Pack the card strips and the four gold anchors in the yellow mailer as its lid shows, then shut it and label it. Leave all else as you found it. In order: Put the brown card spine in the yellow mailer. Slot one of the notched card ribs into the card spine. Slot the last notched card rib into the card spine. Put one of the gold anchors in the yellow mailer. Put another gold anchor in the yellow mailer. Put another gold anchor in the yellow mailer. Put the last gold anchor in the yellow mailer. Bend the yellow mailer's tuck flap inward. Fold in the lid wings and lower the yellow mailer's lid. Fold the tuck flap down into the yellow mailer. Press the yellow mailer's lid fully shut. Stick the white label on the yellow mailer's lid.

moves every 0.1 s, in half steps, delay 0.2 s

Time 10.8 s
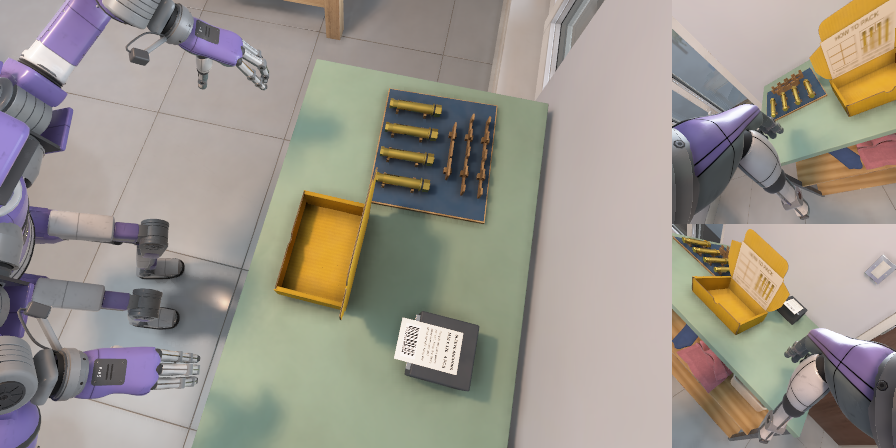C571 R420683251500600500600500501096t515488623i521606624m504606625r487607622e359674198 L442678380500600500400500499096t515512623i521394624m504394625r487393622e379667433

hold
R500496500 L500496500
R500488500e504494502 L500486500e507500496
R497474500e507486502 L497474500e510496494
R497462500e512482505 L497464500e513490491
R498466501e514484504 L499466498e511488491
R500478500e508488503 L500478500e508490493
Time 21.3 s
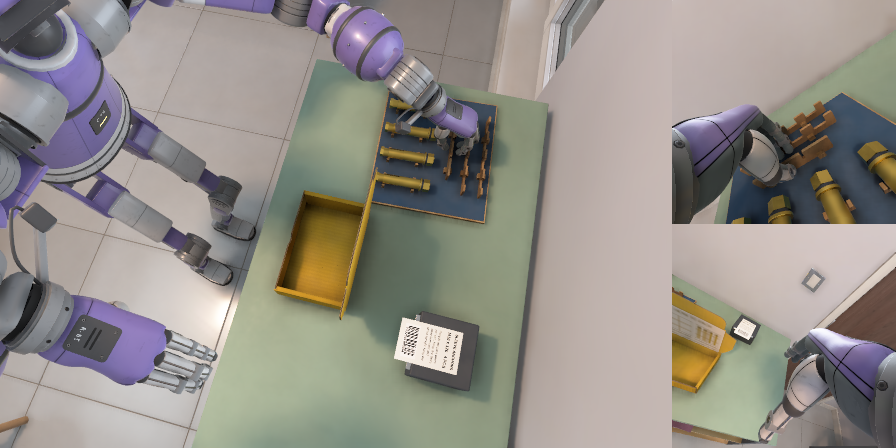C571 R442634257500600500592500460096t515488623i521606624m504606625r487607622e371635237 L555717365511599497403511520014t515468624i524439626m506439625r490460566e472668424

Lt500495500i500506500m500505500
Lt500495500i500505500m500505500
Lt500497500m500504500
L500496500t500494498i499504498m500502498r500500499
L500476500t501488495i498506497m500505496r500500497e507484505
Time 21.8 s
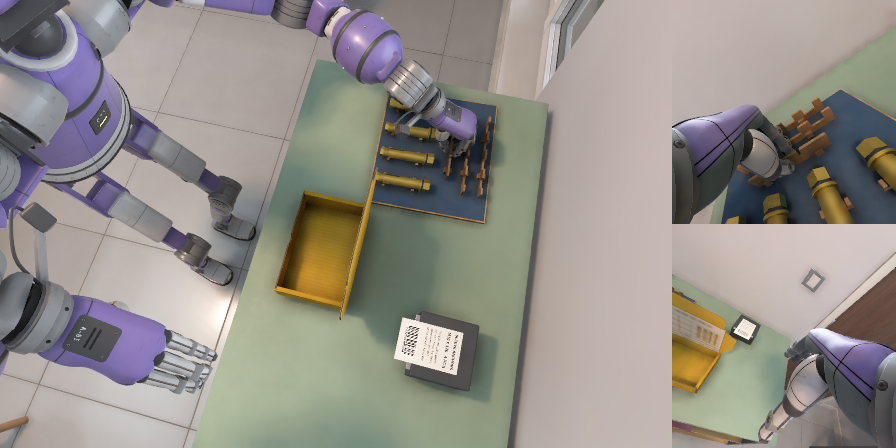C571 R442634257500600500592500460096t515488623i521606624m504606625r487607622e371635237 L555719365511599497403511520002t515463625i524447626m506446626r490460566e472669424

L500454500500502500500t502483493i498507496m500507495
L489442502500514500500t502485494r500500497
L472452501500526500500t501485495i498508497m499507497r500500497
L464466502500536500500
L460484500500538500500r500500497
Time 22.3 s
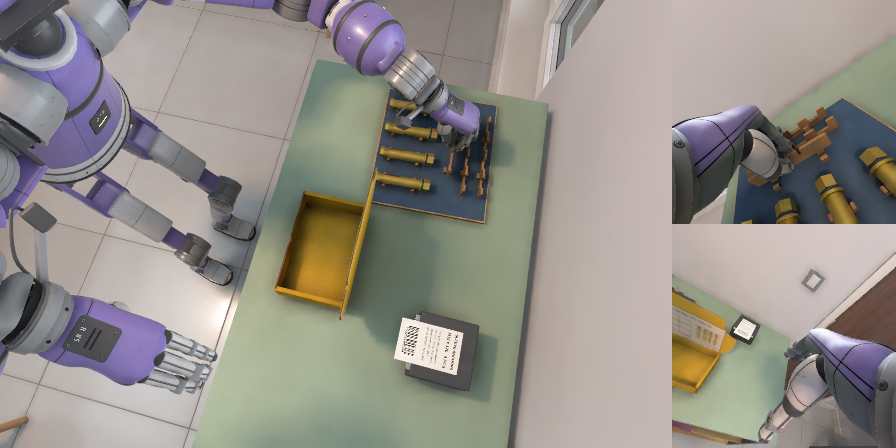C571 R442634257500600500592500460096t515488623i521606624m504606625r487607622e371635237 L555712365510599497403511524000t516461624i524447625m507447625r490460563e473665426

L460492500500540500500
L459494498499540498500t502485494r500499497
L459492498497540500500
L460492500497538500500
L460494500497538500500r500499498
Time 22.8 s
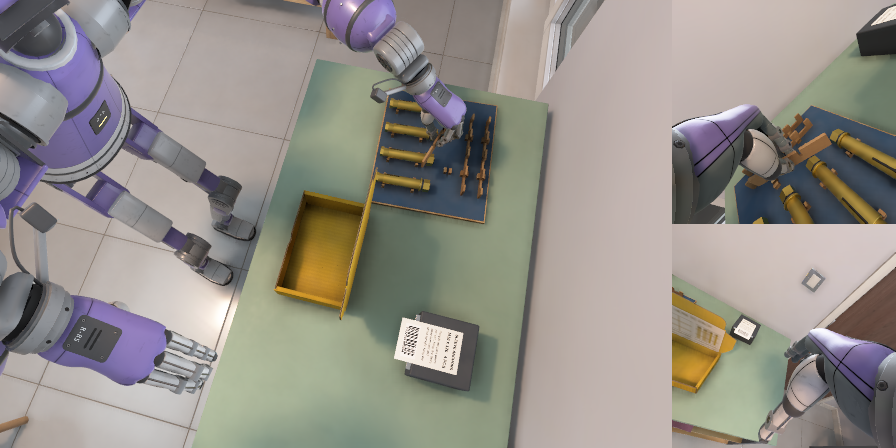C571 R442634257500600500592500460096t515488623i521606624m504606625r487607622e371635237 L544706365510599494417512554000t515462624i524448625m506447625r490460559e469662437

L457494500500540500500
L457494500500540500500
L453492498500540500500r500499499
L448494498500538500500
L439494494498538501500
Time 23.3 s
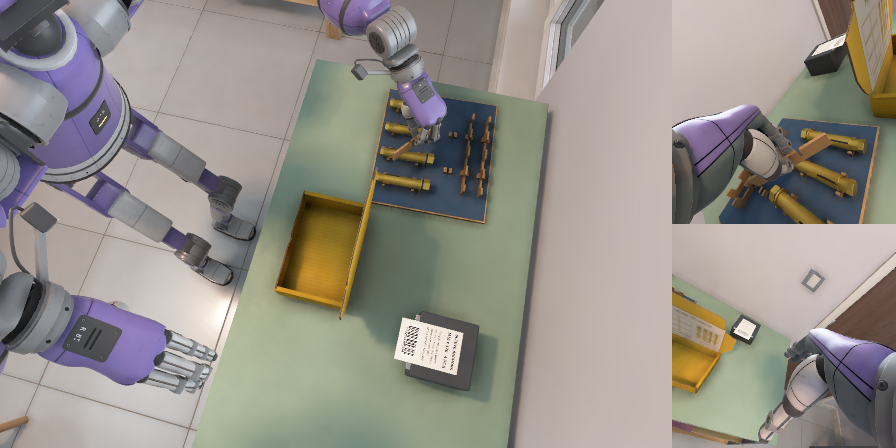C571 R442634257500600500592500460096t515488623i521606624m504606625r487607622e371635237 L533704365508599490441513580000t515461624i524448625m506447625r490458556e466659444

L432496492498540501500e490488522
L426496490500540500500
L417496490500540500500
L412496487500540500500
L411496479498540501500
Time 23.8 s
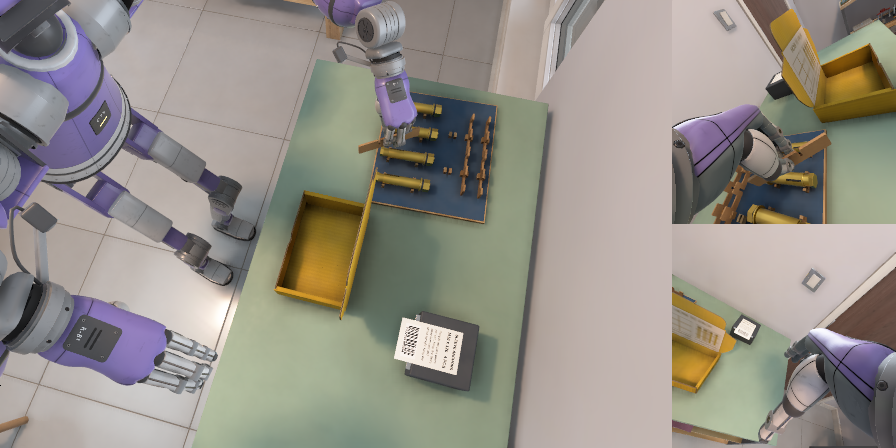C571 R442634257500600500592500460096t515488623i521606624m504606625r487607622e371635237 L517703363504599487472514595000t515461624i524448625m506447625r490457555e464657450

L412496468500538503500
L422498446501536502500
L430500423501532502500
L446500404500526500500
L459500395500520500500e540528415
